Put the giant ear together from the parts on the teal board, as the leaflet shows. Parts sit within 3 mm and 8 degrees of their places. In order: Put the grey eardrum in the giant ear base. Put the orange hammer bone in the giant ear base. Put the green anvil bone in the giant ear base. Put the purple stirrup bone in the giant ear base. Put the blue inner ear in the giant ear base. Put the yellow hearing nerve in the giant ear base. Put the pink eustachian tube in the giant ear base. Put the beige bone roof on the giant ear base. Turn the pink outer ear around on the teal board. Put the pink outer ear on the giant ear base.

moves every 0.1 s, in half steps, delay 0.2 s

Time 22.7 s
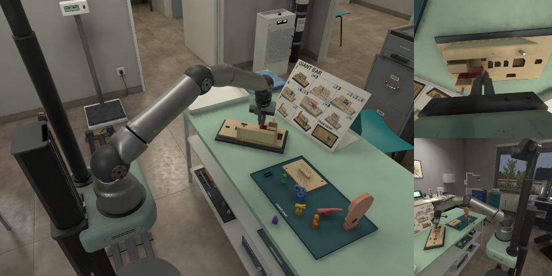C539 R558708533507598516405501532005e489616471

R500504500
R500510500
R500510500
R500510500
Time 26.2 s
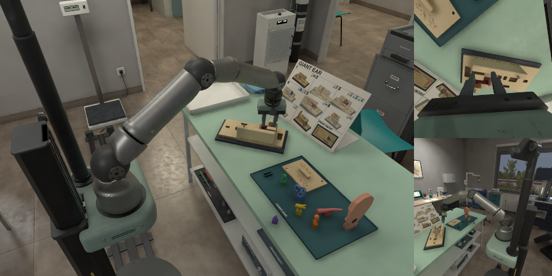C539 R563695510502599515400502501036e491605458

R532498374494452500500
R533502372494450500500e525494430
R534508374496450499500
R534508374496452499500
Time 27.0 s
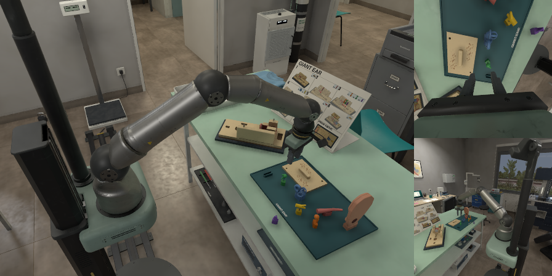C539 R577696453496600505427501432036e500600428

R532524384497454497500
R532526391497458495500
R527528404497464495500
R521528420499470496500
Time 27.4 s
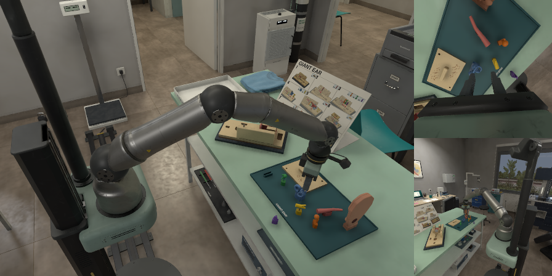C539 R585702424498600501459500409036e504606412

R518528440500476498500e510528460
R513528455500482498500e510526468
R508524473500490498500
R503518489
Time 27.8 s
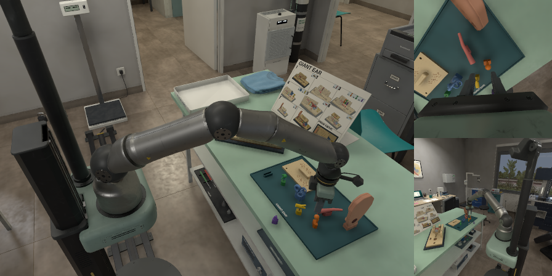C539 R589708409500600501477500403036e507612403

R501510496498498500500
hold
hold
hold
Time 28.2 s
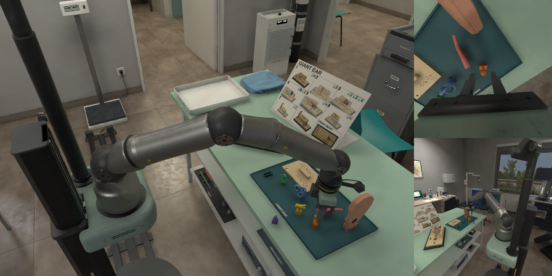C539 R589711407500600500480500402036e508613402

R500510500
R498522500
R498538499
R499548496
R500548498
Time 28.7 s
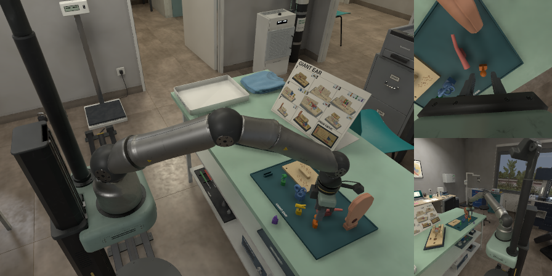C539 R589713407500600500480500402036e508614402

R500540500
R500528500
R500516500
R500506500
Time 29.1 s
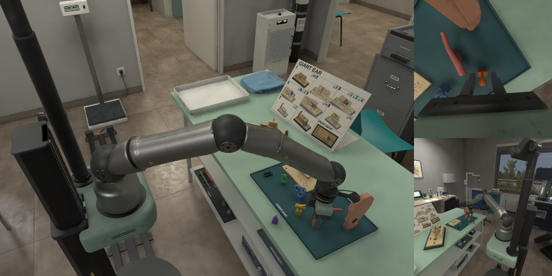C539 R589724407500600500480500402036e511620402

hold
hold
R500500500500498500464
hold
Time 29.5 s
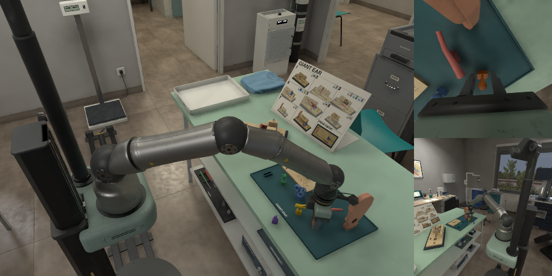C539 R589725407500600500480500402036e511621402

hold
hold
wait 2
R500486500
R500470500
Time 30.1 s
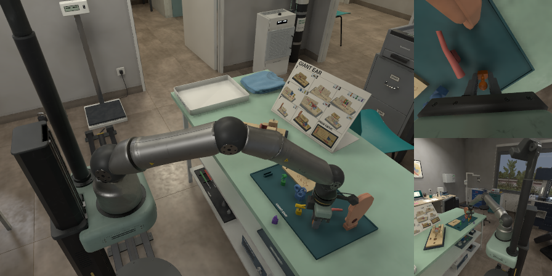C539 R589725407500600500480500402023e511621402

R500450500
R499436504
R492434525500502500500
R484442552
